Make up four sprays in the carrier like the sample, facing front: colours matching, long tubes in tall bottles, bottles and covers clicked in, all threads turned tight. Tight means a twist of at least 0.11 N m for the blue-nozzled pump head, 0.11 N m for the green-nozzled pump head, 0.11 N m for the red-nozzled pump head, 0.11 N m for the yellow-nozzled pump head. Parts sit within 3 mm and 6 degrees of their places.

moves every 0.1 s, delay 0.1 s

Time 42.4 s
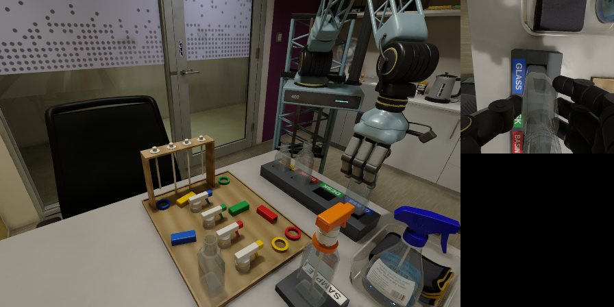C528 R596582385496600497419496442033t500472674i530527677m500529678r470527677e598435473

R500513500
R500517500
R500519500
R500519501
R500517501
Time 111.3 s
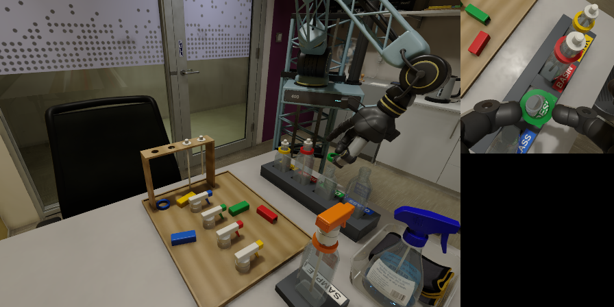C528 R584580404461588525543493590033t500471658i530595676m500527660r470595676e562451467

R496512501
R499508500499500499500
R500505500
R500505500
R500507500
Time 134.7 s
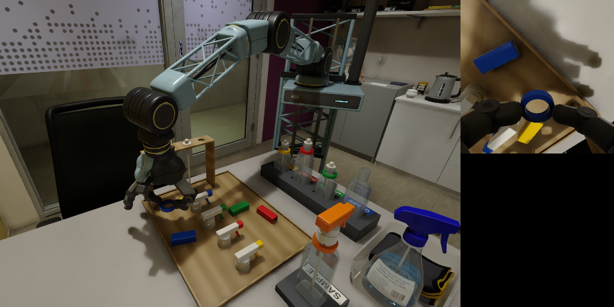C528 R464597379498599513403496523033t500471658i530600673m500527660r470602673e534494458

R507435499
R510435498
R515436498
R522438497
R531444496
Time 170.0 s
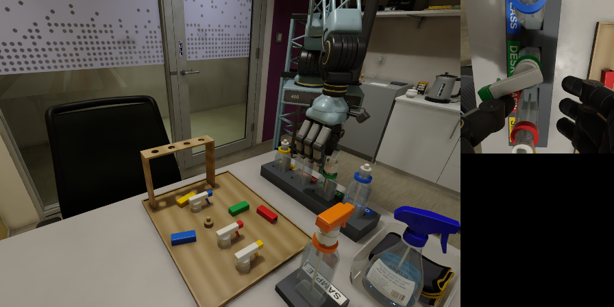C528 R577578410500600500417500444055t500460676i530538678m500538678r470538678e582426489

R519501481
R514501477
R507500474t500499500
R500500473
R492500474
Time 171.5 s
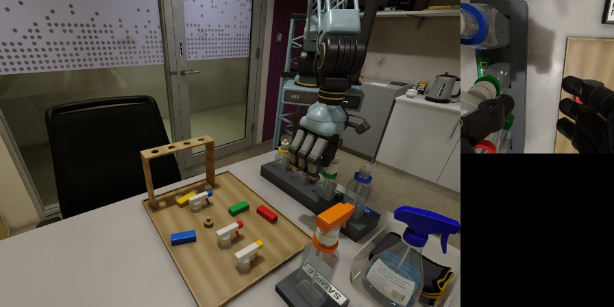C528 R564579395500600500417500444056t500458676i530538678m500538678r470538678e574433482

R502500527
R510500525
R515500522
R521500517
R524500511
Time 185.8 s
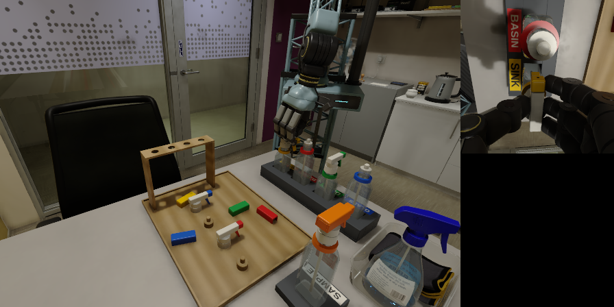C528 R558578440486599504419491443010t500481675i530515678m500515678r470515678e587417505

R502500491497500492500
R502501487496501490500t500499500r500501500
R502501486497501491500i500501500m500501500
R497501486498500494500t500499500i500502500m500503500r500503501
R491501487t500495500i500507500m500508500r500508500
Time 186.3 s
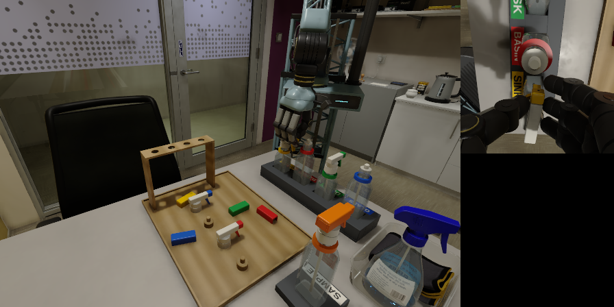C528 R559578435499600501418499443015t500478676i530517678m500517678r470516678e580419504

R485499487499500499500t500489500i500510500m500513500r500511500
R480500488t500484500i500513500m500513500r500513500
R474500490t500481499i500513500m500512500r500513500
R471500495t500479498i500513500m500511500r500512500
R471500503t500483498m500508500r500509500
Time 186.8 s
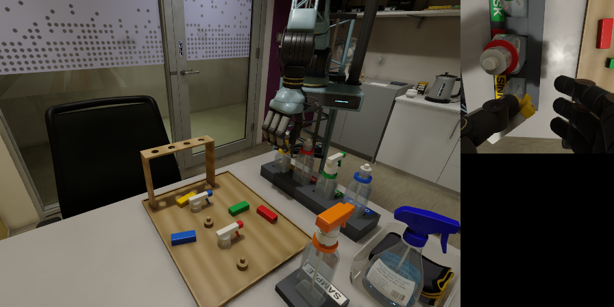C528 R548578429500600500418500443051t500459675i530533678m500533678r470533678e574422501

R473501510t500488499
R477500515
R482500520t500498500i500501500
R489500524t500501501
R496500526t500503501
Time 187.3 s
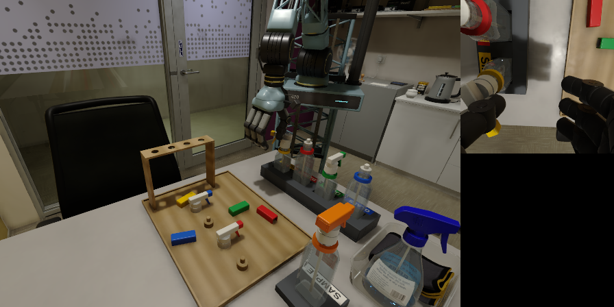C528 R537578437500600500417500444066t500448674i530538678m500538678r470538678e570421505

R504500526t500505501
R511500524t500506501
R518500520t500506501
R522500514t500505501
R526500507t500504501
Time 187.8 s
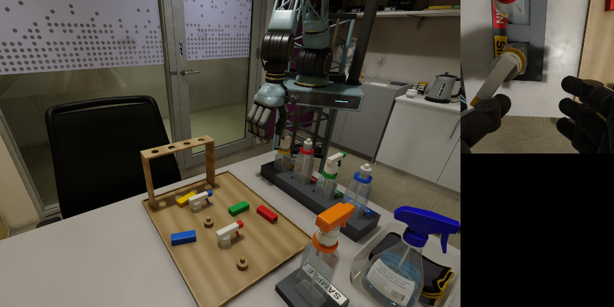C528 R543578449500600500418499443059t500456676i530538678m500538678r470538678e574417512

R527501501
R526501494
R523500488t500501500
R519500481
R514500477e498505488
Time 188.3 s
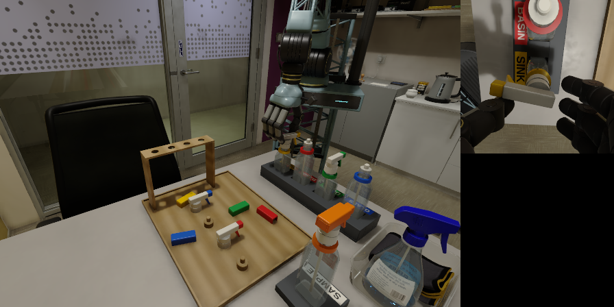C528 R556578445499600500418499443056t500459676i530538678m500538678r470538678e580416510

R507501474
R500500473t500499500
R493500475
R486500477
R480500482
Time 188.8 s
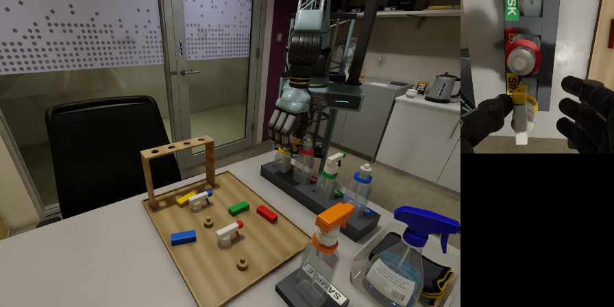C528 R555579432500600500418500443057t500458676i530538678m500538678r470538678e576420502

R476500487
R474500494t500500499
R473501501
R474500508
R478500515
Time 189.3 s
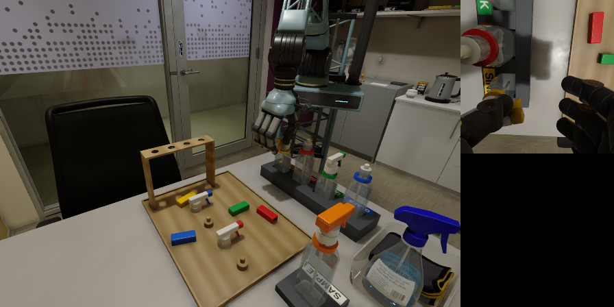C528 R542579429500600500418500443057t500457676i530538678m500538678r470538678e570423501

R483500521
R488501524
R495500526
R502500527
R510500525t500500501
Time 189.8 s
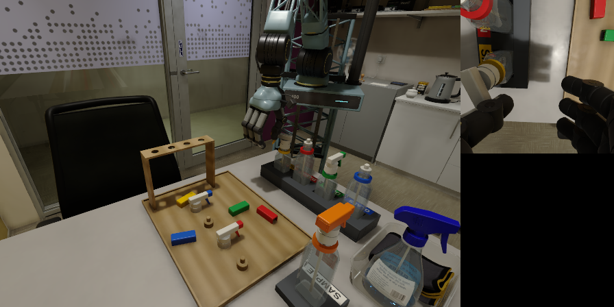C528 R537579442500600500418500443057t500458675i530538678m500538678r470538678e569420507

R516500522
R521500517t500499501
R524500512
R523501505
R520500500
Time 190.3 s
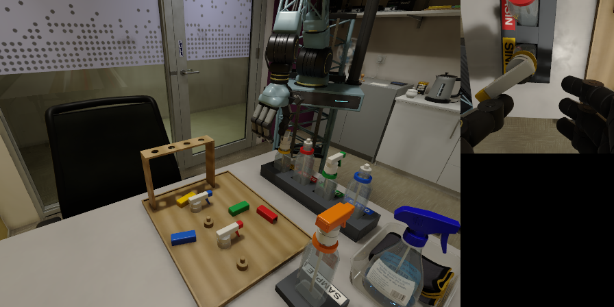C528 R547579450499600500418499443057t500458676i530538678m500538678r470538678e576416512

R515500497
R511500496
R508500496
R506500497
R504500498t500498500
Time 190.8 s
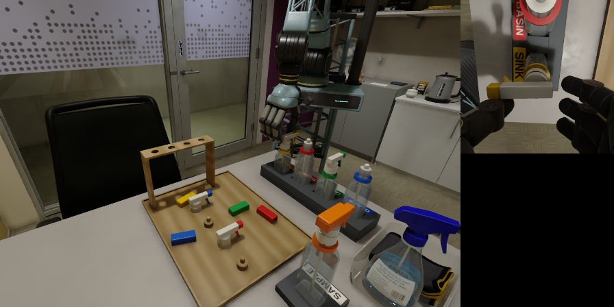C528 R552579448500600500418500443056t500459676i530538678m500538678r470538678e578416511

hold
hold
R498487504
R493476505500499500500t500496500
R486475494500492500500
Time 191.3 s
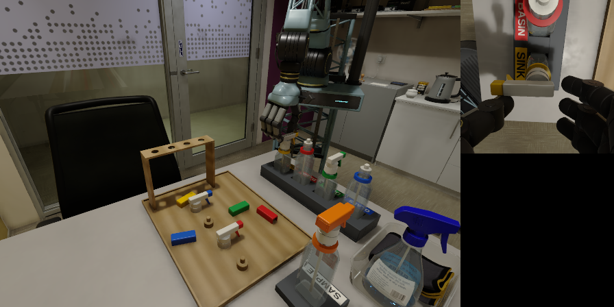C528 R552574449500600500418499442058t500457676i530538678m500538678r470538678e580414516

R479484476501485501500t500502500i500499500m500498500r500498500
R472494457501477501500t500507500i500495500m500494500r500494500e477512481
R470499446501471502500t500510500i500492500m500491500r500491500e469519472
R467503442500469502500t500512500i500489500m500495500r500495500
R468506440500468503500t500507500i500495500m500495500r500495500
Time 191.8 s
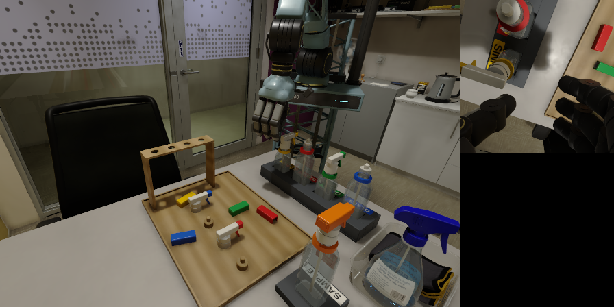C528 R538571427497600501450499414044t500464676i530531678m500531678r470531678e568421506

R468509440499468503500t500506500i500495500m500495500r500495500
R469514440499469503500t500503499i500499500m500498500r500498500
R469518442498470503500t500511497i500494499m500494499r500494499
R470521442498470502500t500503500i500499500m500498500r500499500
R470524444498470502500t500508498i500496499m500495499r500495499
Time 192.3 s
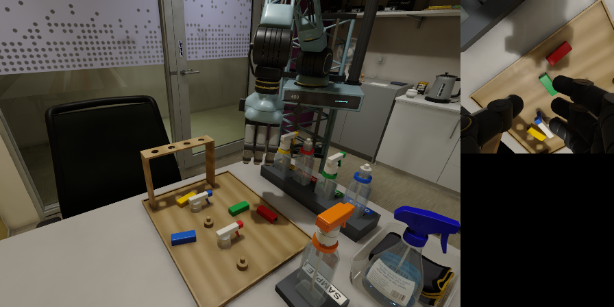C528 R522578396494600498504498400029t500474675i530525677m500526678r470526678e552439487

R470528444497471502500t500498501i500501500m500501500r500501500
R471530447497472502500m500501500
R473531450497473502500t500496501e479548470
R478532459497478502500i500501501e486543473
R485530469497484502500
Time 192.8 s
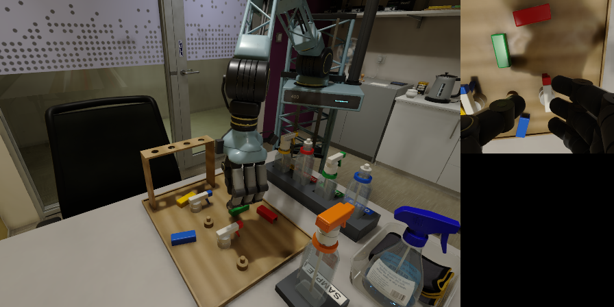C528 R508593369495600493550496414031t500472675i530526678m500526678r470527678e539465471

R492520484498491502500
R497508494498497501500
hold
hold
hold
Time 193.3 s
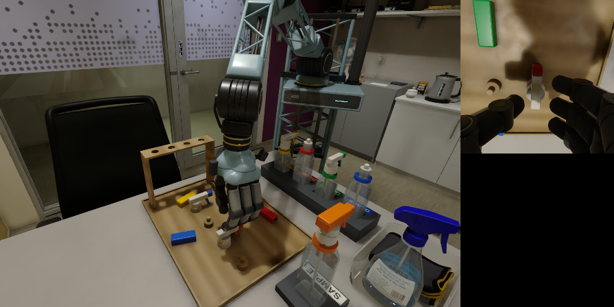C528 R506598365494599490557495418031t500472675i530526678m500526678r470527678e537471468

hold
hold
R501500500
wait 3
R500515500
R500528500
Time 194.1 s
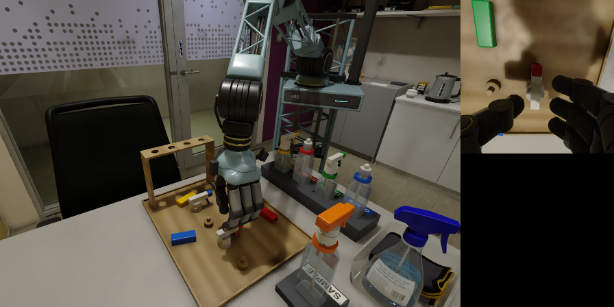C528 R506600365494599490557495418031t500471675i530526678m500526678r470527678e537472467

R500530500
R500520500
R500509501
hold
hold
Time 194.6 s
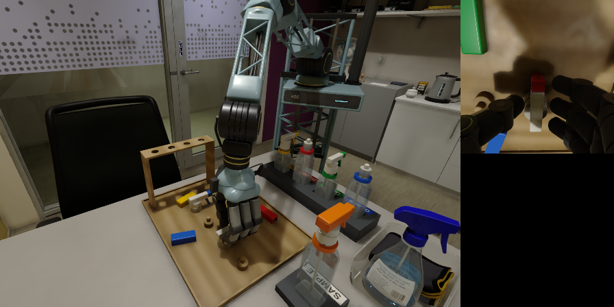C528 R507610365494599490557495418031t500471675i530526678m500526678r470527678e536477465

Rt500501500i500498499m500499500r500499500
Rt500504500i500495499m500496500r500496500
Ri500495500
R500500500t500504500m500496500r500496500
Rt500504500i500496500m500496500r500496500
Rt500504500i500495500m500496500r500496500
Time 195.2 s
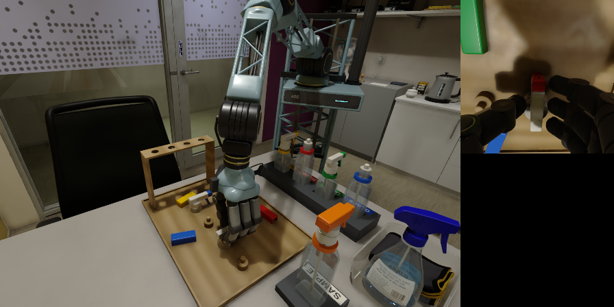C528 R507610365494599490557495418023t500475675i530522678m500522678r470523678e536477465

Rt500504500i500495500m500496500r500496500
Rt500504500i500496500m500496500r500496500
Rt500504500i500495500m500496500r500496500
Rt500504500i500495500m500496500r500496500
Rt500499500i500499500m500495500r500495500
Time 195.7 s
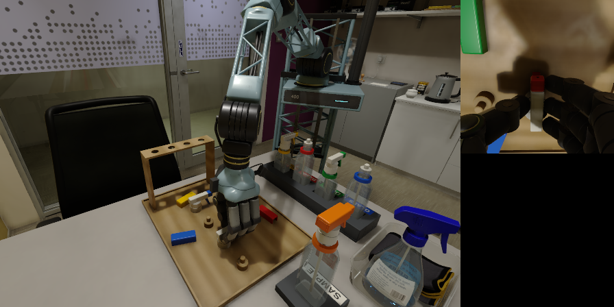C528 R507610365494599490557495418014t500480676i530516678m500517678r470518678e536477465

Rt500504498i500498499m500498499r500498499
Rt500514494i500493497m500494497r500494497
Rt500524489i500488495m500490495r500490495
Rt500526488i500487494m500488495r500488495
hold
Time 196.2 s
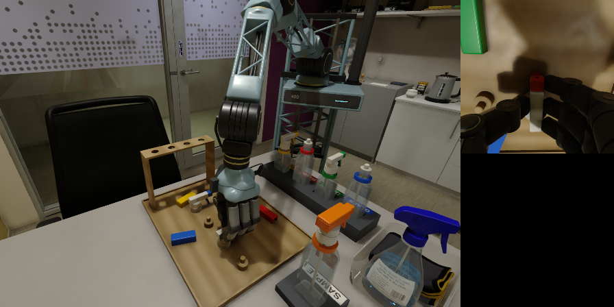C528 R507610365494599490557495418010t500482675i530515678m500515677r470516677e536477465

Rt500523489
Ri500487495
hold
R500497500
R500481500
R501464501
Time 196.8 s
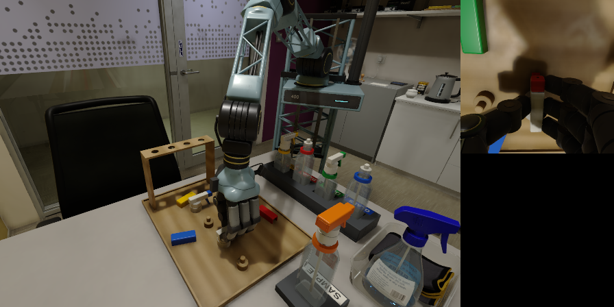C528 R507607365494599490557495418010t500482675i530515678m500515677r470516677e536475466

R505458505500499500500
R512463510501498500500
R524464519501496500500
R536460528500495500500
R542459534500494500500
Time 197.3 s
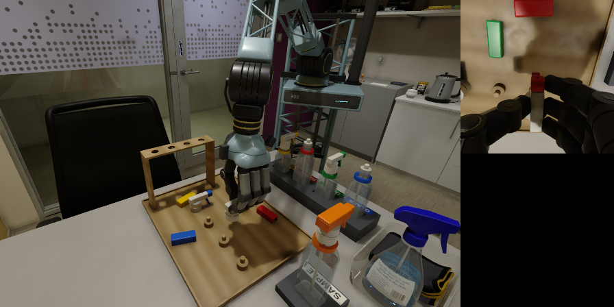C528 R516586373494599489561495421010t500482675i530515678m500515677r470516677e542456476

R544462536501494499500e520454534
R546466537501494499500e521458535
R548469539501493499500e524460535
R550472540501493500500e526462534
R550475540501493499500e527465534
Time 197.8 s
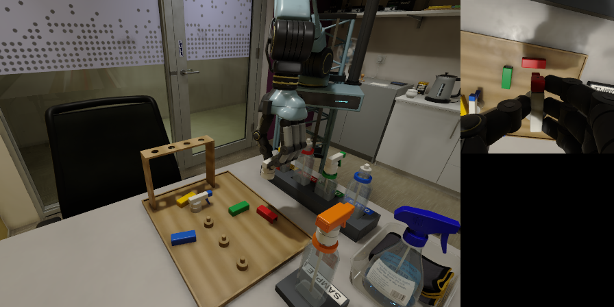C528 R540569393495599488570495429010t500482675i530515678m500515677r470516677e555433494

R551478541501493499500e529468534
R552480541501493499500e530471534
R552482541501493499500
R551483541501493499500
R545487536501493499500
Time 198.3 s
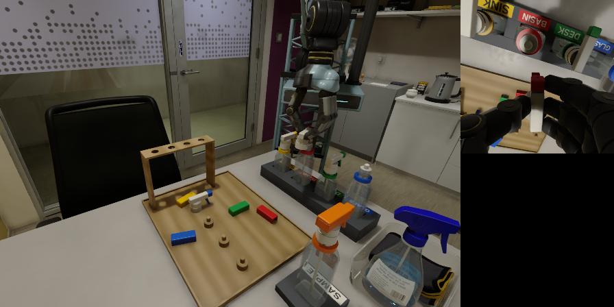C528 R566558415497599488578495438010t500482675i530515678m500515677r470516677e572417513

R536490529501495499500
R520495516501497499500
hold
R501500499
R500500499
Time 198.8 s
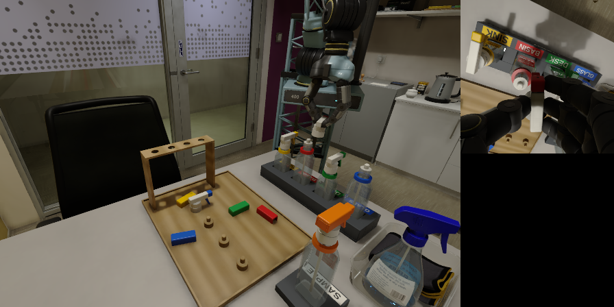C528 R576556423498599488581495442010t500482675i530515678m500515677r470516677e578413520

R499500502501500499500
R490504509505501495500
R481508514509502490500
R481512508512501487500
R488512498513500488500
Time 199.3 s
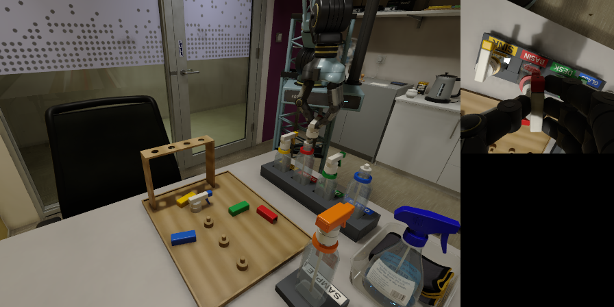C528 R570558427509600499580492440010t500482675i530515678m500515677r470516677e569417517

R494512493511500492500
R497510494507500495500
R499507498503500498500
R501505500
R502503502
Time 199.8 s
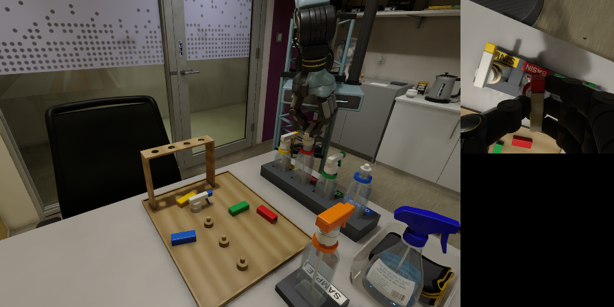C528 R569563425517598511579493439010t500482675i530515678m500515677r470516677e559424508

R503501504499500501500
R504502507493500506500
R507503509486500510500
R508503510484500512500
R505504508485501511500
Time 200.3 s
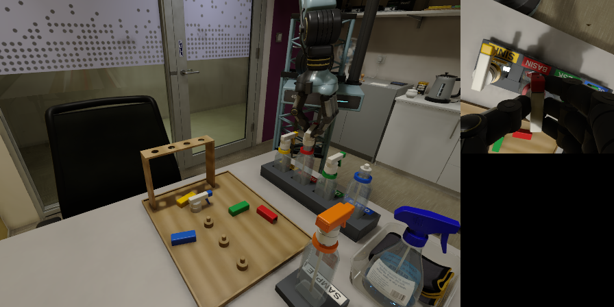C528 R571565428506600495580492441010t500482675i530515678m500515677r470516677e569417516

R503503505491500507500
hold
hold
hold
R500502501
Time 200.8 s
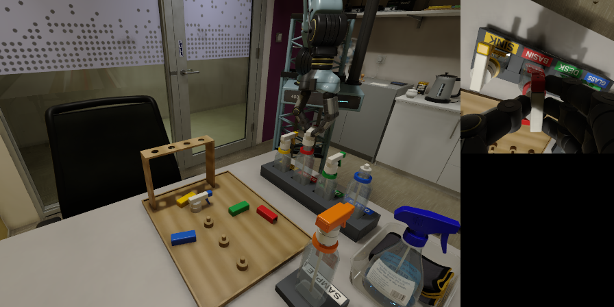C528 R572566429500599487581492441010t500482675i530515678m500515677r470516677e575414519

R500506500
R500506500
R500503500
hold
R500501501500502500500
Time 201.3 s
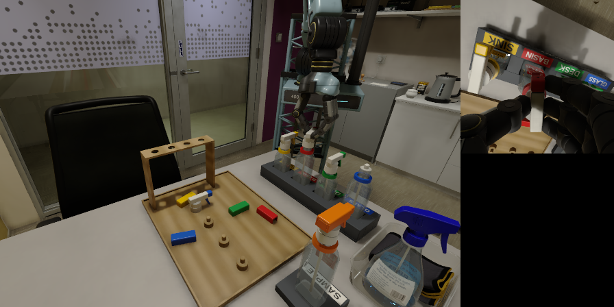C528 R572567429500599487581492441010t500482675i530515678m500515677r470516677e574415518

R501500500500507500500
R502500499500513500500
R503500498500522500500
R504500497500529500500
R504500496500534500500
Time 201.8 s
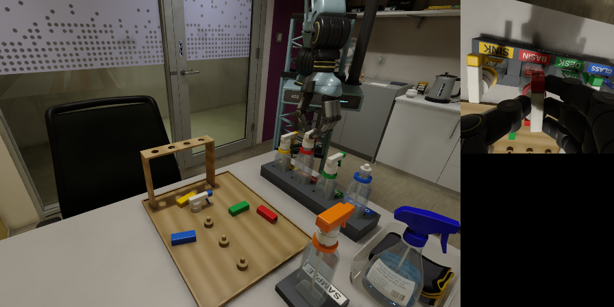C528 R573567428497599487560492420010t500482675i530515678m500515677r470516677e579414516

R503500495500537500500
R503500494501538501500
R502500494501538501500
R501500493500539500500t500522490i500486494m500487495r500487495
R500500493500541500500e507504487
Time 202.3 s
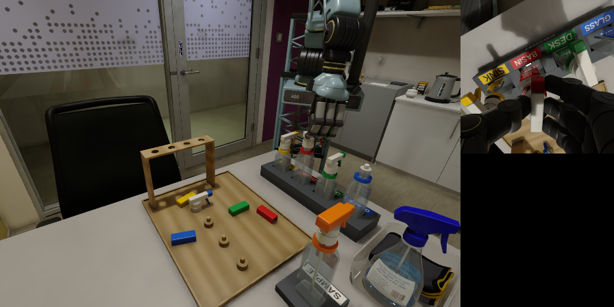C528 R574568425490599493495492400010t500482675i530515678m500515677r470516677e587415509

R499500493500542500500
R498500493500544501500
R497500493501545501500
R496500494501539500500
R497500496500531500500
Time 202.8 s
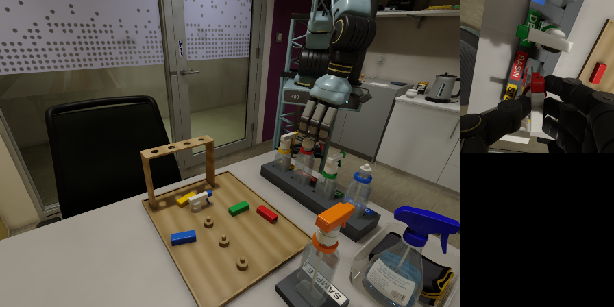C528 R572568421487599503427493432010t500482675i530514677m500515677r470516677e590418502

R498500498500519500500
hold
R500500500500501500500
hold
Rt500518492i500489496m500490496r500489496
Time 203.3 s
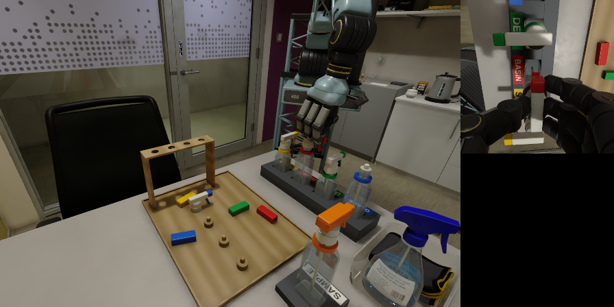C528 R572568421488599505417492445010t500482675i530514678m500515677r470516678e591418500

R501499500t500507498i500496499m500496499r500496499
R501499499t500499500i500501500m500501500r500501500
R502500495499499497500
R502501491497499493500
R502501489497499492500t500499500i500501500m500501500r500501500
R501501488497499492500t500498500i500502500m500503500r500503500
R498501487498499494500t500494500i500509500m500507500r500507500
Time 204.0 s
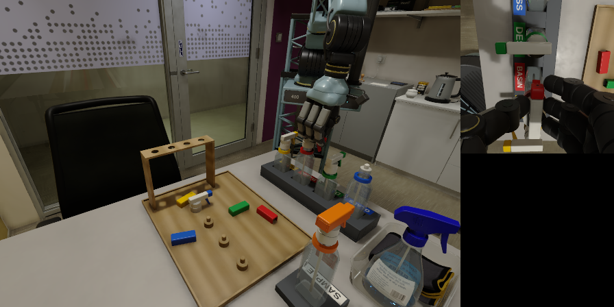C528 R573568417496600502417498444015t500479675i530517678m500517678r470518678e587419499

R491501487t500488500i500512500m500510500r500510500
R484500487t500483499i500514500m500513500r500512500
R480500487t500480499i500513500m500513500r500512500
R475500491t500479499i500512500m500512500r500512500
R471500495t500483499i500508500
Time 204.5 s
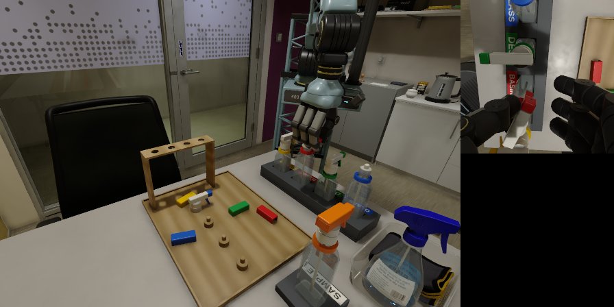C528 R567568410500600501418501443048t500461675i530532678m500532678r470532678e581423495

R471500502
R472500508t500495500
R476500516t500499500
R481500521t500503501
R488500524t500505501
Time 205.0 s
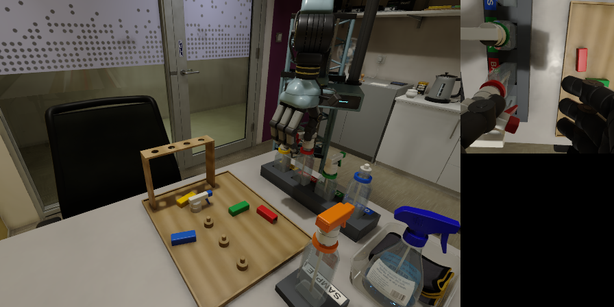C528 R552568414500600501418501443067t500448674i530538678m500538678r470539678e577422498

R496500525t500507501
R504500525t500507501
R511501524t500506501
R517500520t500505501
R522500516500500500500
